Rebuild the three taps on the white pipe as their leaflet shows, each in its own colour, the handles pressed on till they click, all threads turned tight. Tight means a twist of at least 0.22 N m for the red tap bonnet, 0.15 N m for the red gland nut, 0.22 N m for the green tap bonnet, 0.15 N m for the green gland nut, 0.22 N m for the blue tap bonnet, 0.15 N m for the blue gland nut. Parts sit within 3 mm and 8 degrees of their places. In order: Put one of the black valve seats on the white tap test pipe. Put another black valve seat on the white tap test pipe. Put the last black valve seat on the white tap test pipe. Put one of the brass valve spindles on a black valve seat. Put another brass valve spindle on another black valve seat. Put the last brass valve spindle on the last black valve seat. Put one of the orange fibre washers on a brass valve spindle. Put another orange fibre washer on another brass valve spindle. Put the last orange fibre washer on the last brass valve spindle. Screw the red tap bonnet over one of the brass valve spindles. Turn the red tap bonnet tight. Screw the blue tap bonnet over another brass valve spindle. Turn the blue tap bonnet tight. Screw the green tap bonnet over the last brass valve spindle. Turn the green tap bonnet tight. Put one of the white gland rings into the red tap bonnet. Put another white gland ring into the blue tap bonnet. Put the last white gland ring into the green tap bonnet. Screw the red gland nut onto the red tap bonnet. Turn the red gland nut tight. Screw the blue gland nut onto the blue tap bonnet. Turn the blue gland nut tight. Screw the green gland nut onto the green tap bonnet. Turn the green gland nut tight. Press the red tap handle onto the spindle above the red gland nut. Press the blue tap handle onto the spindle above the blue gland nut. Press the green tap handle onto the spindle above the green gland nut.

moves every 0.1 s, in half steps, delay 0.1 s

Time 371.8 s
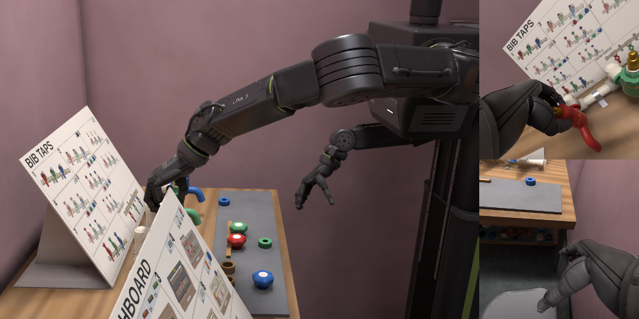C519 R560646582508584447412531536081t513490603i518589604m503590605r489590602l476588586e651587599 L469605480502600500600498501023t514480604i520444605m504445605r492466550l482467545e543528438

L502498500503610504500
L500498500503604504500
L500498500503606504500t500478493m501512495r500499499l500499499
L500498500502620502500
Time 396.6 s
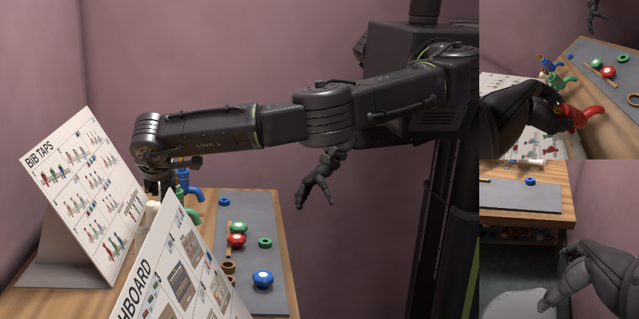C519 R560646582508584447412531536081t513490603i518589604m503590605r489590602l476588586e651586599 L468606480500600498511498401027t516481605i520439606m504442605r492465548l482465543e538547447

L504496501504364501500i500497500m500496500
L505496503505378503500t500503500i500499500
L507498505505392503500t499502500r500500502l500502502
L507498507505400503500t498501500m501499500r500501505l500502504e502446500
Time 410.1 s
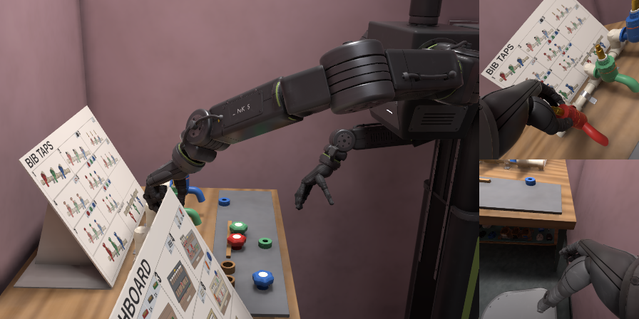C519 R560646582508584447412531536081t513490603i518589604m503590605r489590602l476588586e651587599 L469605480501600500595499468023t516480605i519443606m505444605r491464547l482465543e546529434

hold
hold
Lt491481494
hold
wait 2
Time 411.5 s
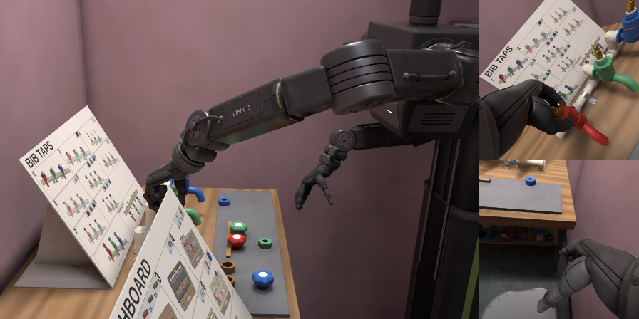C519 R560646582508584447412531536081t513490603i518589604m503590605r489590602l476588586e651587599 L469605481500600500594500466025t517481605i520443606m504443605r491464547l482465543e546529434

L502498502500502500500t499502500i500498500m500497500
L502496502t499502500i500497500m500497500
L502486502t498507499i500493499m500493500r500500502l500502502
L502472500t497505499r500501503l500501502
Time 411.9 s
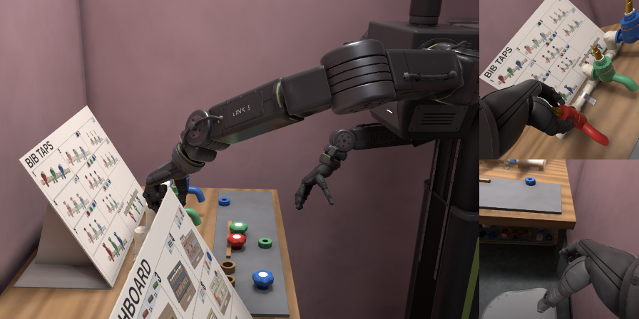C519 R560646582508584447412531536081t513490603i518589604m503590605r489590602l476588586e651587599 L469605481500600500594500465030t516483605i520440606m505440605r491464547l482465543e546529434

L502454500t497503500m501495500r500501506l501502505
L502442502r500501505l501501503
L502444502
L502456502l500500501
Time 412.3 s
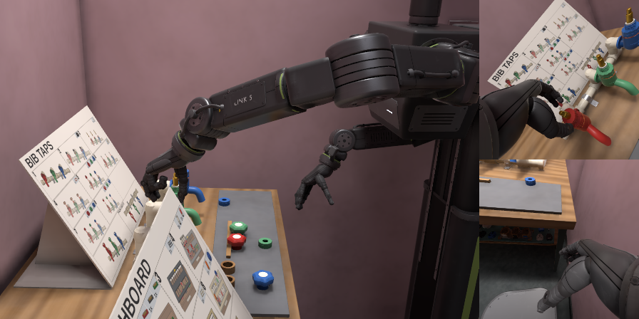C519 R560646582508584447412531536081t513490603i518589604m503590605r489590602l476588586e651587599 L469598481500600500594500465040t513487605i520434605m505434605r491466553l482467547e547527433

L502472502r500500502l500500501
hold
Ll500500501
Ll500500501
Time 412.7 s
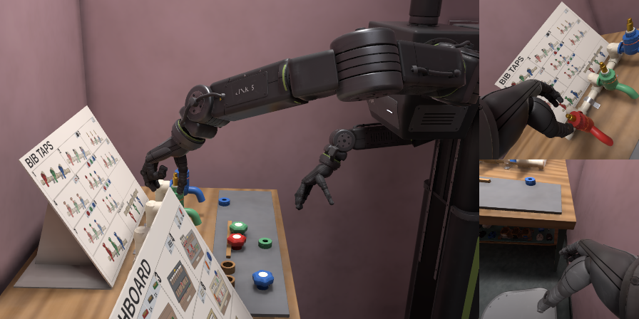C519 R560646582508584447412531536081t513490603i518589604m503590605r489590602l476588586e651587599 L469594481500600500594500465040t513487605i520434605m505434605r491466555l482467548e548525432

hold
Ll501500501
L507496507i500501500m500501500
L516492519
L534490540
L554490567
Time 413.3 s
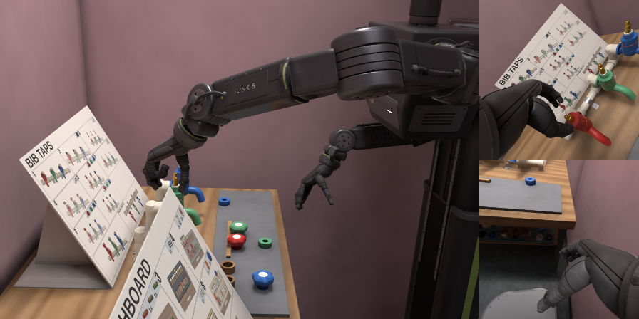C519 R560646582508584447412531536081t513490603i518589604m503590605r489590602l476588586e651587599 L470593482500600500594500465040t513487605i520435605m505435605r491466555l482467550e549524432

L571496592
L578506607
L578518615e470504534
L573530620502498500500e460512547
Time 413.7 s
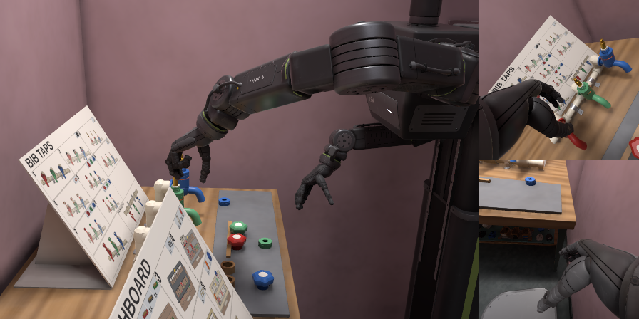C519 R560646582508584447412531536081t513490603i518589604m503590605r489590602l476588586e651587599 L481593497500600499594500465039t513487605i520435605m505435605r491466555l482467550e548523433

L565542622e451522561
L557550623e445532574
L549556623
L539560625
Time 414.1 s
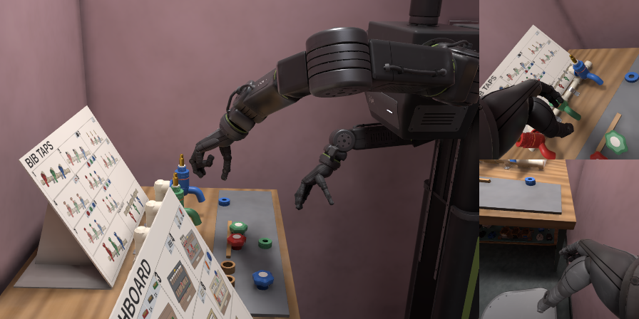C519 R560646582508584447412531536081t513490603i518589604m503590605r489590602l476588586e651587599 L491600516500600500594500466039t513487605i520435605m505435605r491466555l482467550e540526442

L531564624
Re500500498 L523568624e455562611
L516570623e464564617
L510572620500498502500e473566622
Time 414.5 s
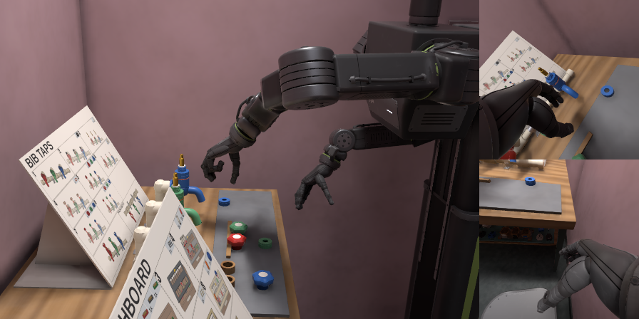C519 R560646582508584447412531536081t513490603i518589604m503590605r489590602l476588586e651587598 L495611536501600500594499466039t513487605i520435605m505435605r491466555l482467550e532535458

L506570611e484562613
L503564595
L501552575
L500538553
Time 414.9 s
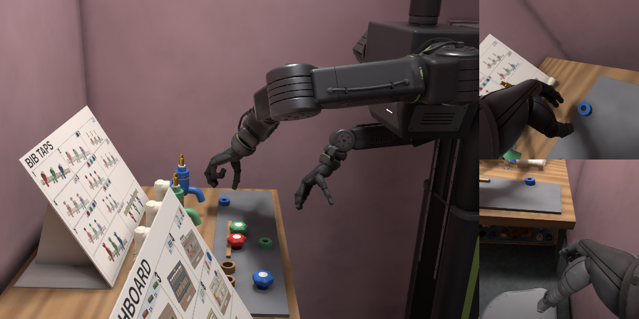C519 R560647582508584447412531536081t513490603i518589604m503590605r489590602l476588586e651587598 L496622554500600500594499467039t513487605i520435605m505435605r491466555l482467550e528544477

L498524533
L499512515
hold
hold
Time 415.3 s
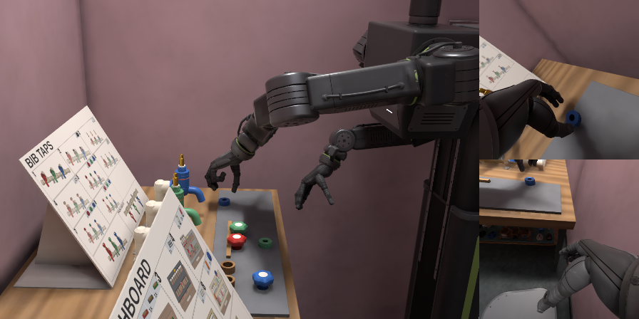C519 R560647582508584447412531536081t513490603i518589604m503590605r489590602l476588586e651587598 L496626560500600500594500467039t513487605i520435605m505435605r491466555l482467550e529550484

L502500500
hold
L502502500
L502512498
L502524498e506526499
L504536497e510544498
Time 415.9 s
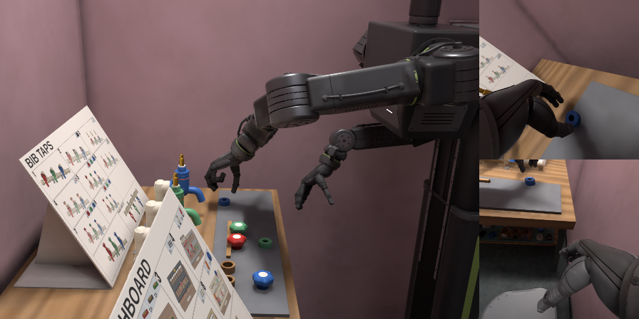C519 R560647582508584447412531536081t513490603i518589604m503590605r489590602l476588586e651587598 L495627560500600500594500467039t513487605i520435605m505435605r491466555l482467550e529550485

L504542497e512548498
L502538498
L502530498
hold
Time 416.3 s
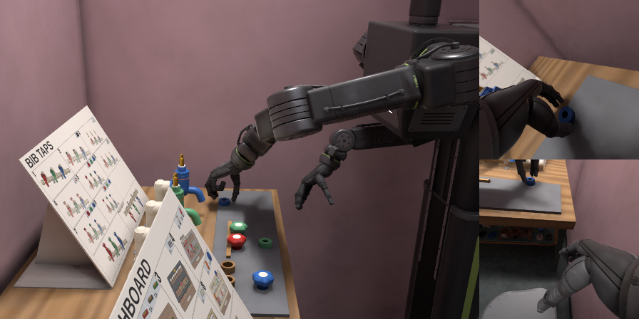C519 R560647582508584447412531536081t513490603i518589604m503590605r489590602l476588586e651587598 L496633560500600500594500467039t513487605i520435605m505435605r491466555l482467550e530557484

L504508499
hold
Lt500497499i500502500m500502500
Lt500495499i500504500m500505500
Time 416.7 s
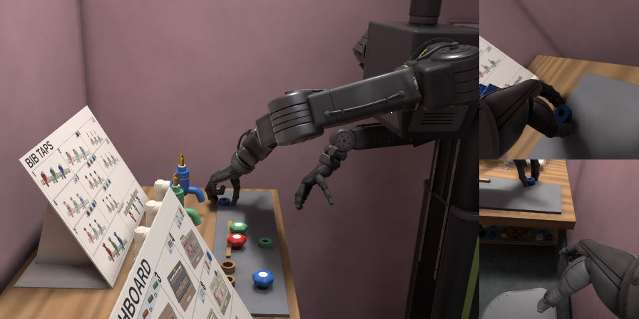C519 R560646582508584447412531536081t513490603i518589604m503590605r489590602l476588586e651587598 L496635560500600500594500467039t513487605i520435605m505435605r491466555l482467550e531559485

Lt500495500
Li500504500m500505500
Lt500496500i500504500m500505500
Lt500495500i500504500m500505500
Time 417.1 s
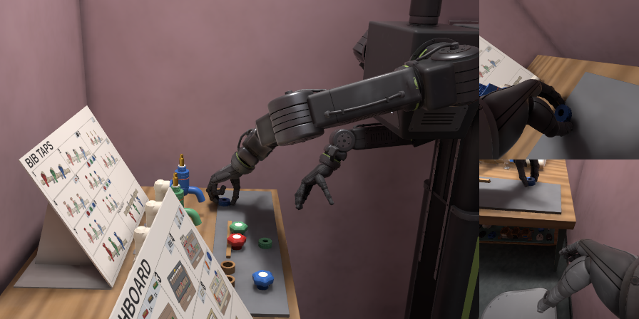C519 R560646582508584447412531536081t513490603i518589604m503590605r489590602l476588586e651587598 L496635560500600500594500467031t513484605i520440605m505441605r491466555l482467550e531559485

Lt500495500i500504500m500505500
Lt500494500i500504500m500505500
Lt500499500m500499500
Li500504500
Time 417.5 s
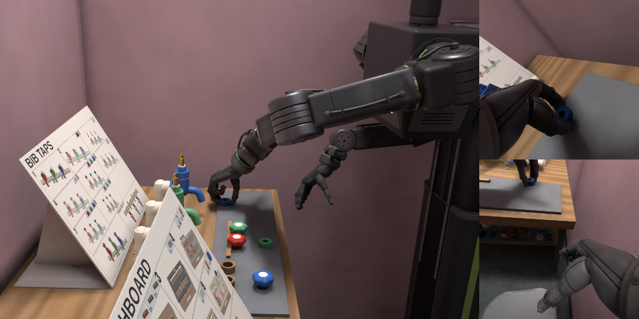C519 R560646582508584447412531536081t513490603i518589604m503590605r489590602l476588586e651587598 L496635560500600500594500467027t513484605i520444605m506445606r491466555l482467550e531559485

Lt500494499i500501500m500502499
Lt501486497i500503499m500507498r500500499l500500499
Lt501479495i499506498m499510497r500500497l500500498
Lt502478494i499508498
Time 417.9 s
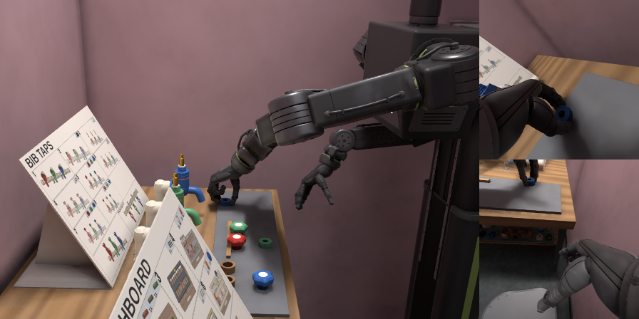C519 R560646582508584447412531536081t513490603i518589604m503590605r489590602l476588586e651587598 L496635560500600500594500467025t513483605i520445605m506445605r491466555l482467549e531559485

L500498500m499509497l501500498
L500486500r500500498l501499498
L500472500t501481495i499508497r500500498
L502462500m500510496r500500498l500500498
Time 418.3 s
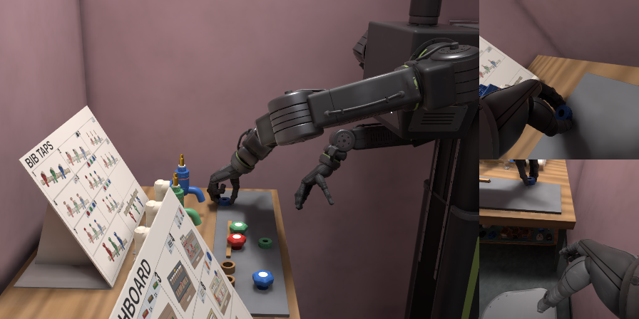C519 R560647582508584447412531536081t513490603i518589604m503590605r489590602l476588586e651587598 L496635560500600500594500467023t513481604i520445605m504445606r491466552l483467547e531558485

L502462500
L504474497r500500498l500500498
L502486498
hold
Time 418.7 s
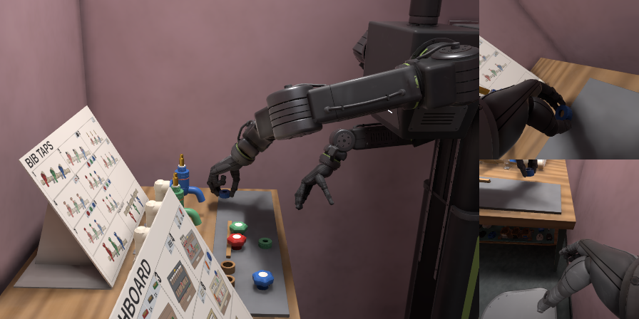C519 R560646582508584447412531536081t513490603i518589604m503590605r489590602l476588586e651587598 L496629560500600500594500467023t513481604i520445605m505445605r492466550l482467545e530555483

Lr500499498l500499499
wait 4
L502498498
hold
hold
L497482495
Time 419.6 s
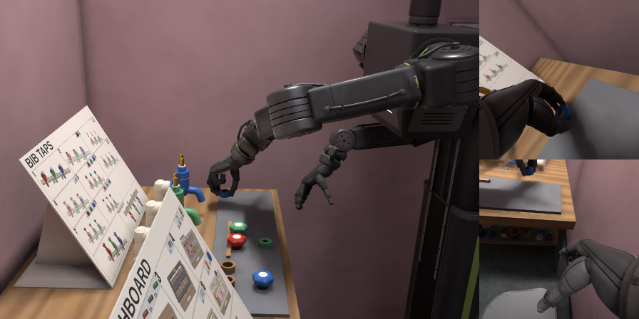C519 R560647582508584447412531536081t513490603i518589604m503590605r489590602l476588586e651587598 L495629560500600500594500467023t513481604i520445605m505445605r492465548l482465543e530555483

L491460494500498500500e493466493
L479424488500496500500
L470396482500494500500
L456376474500494500500
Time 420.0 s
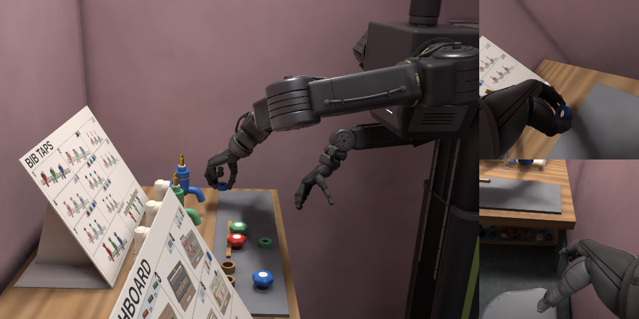C519 R560647582508584446412531536081t513490603i518589604m503590605r489590602l476588586e651587598 L493622559500600500595500468023t513481604i520445605m505445605r492465548l482465543e529551482

L445370468500494500500e494422469
L431374461500494500500e496424472
L422386456500494500500
L415410454500494500500
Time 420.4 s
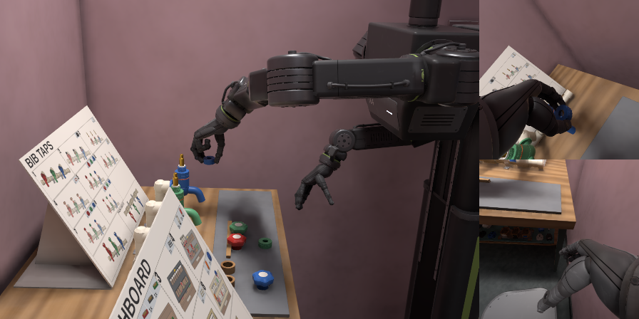C519 R560646582508584447412531536081t513490603i518589604m503590605r489590602l476588586e651587598 L484602554500600500596500471023t513481604i520445605m505445605r492465548l482465543e528539477

L420438455500494500500
L433470462
L452490473500496500500
L475502485
